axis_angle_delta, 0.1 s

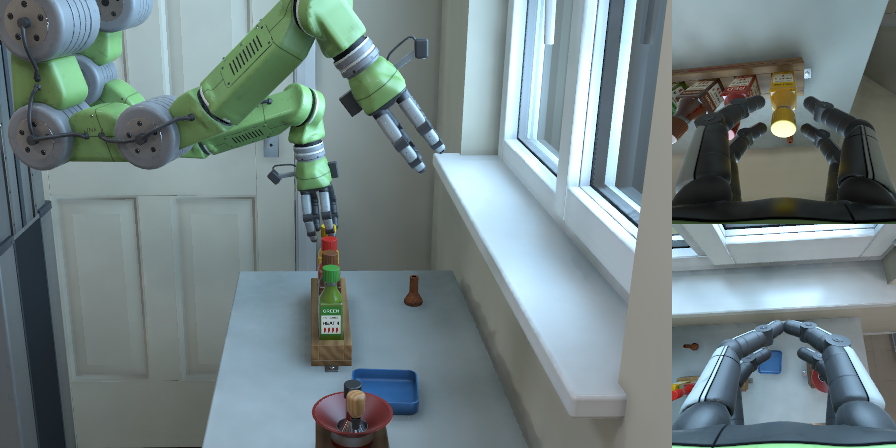R 629 -299 436, 61 0 -79, 0 -100 0, 0, tips 18 -6 146, 18 7 145, -18 24 146, -18 -24 146. L 477 149 165, 18 -1 -98, 9 100 0, 42, tips 18 29 147, 18 -29 147, -18 -29 147, -18 29 147. Base. Camera 504 -1448 719, 0 95 -32, 100 0 1

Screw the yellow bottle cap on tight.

right position: 0.0 0.0 0.0; thumb: 0.0 0.2 -0.1; index: 0.0 -0.2 -0.1; middle: 0.0 0.0 0.0; ring: 0.0 0.0 0.0
left position: 0.3 -0.4 0.0; rotation: 0.01 -0.09 1.00 28.1; gripper: 4.2; thumb: 0.0 0.0 0.0; index: 0.0 0.0 0.0; middle: 0.0 0.0 0.0; ring: 0.0 0.0 0.0
base: 0.0 0.0 0.0
